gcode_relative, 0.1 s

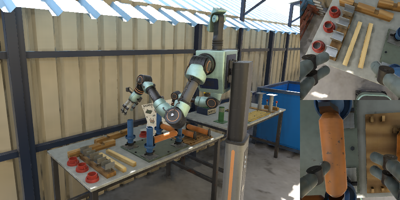R 498 -301 184, 17 -5 -98, -30 -96 0, 59, tips 0 -39 145, 12 38 147, -12 38 147. L 502 321 417, 52 0 -85, 0 -100 0, 62, tips 0 40 145, 12 -39 146, -12 -39 146. Base. Camera -409 1553 827, 51 -83 -22, -85 -52 1

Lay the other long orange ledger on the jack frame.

T1 G91 G1 X-11.4 Y-26.4 Z-1.6 A-0.1 B-0.7 C0.0 S55.3
T1 M100 (thumb) 0.0 4.1 0.0
T1 M100 (index) 0.0 -2.0 0.0
T1 M100 (middle) 0.0 -2.0 0.0
T2 G91 G1 X0.0 Y0.0 Z0.0 A0.0 B0.0 C0.0 S61.9
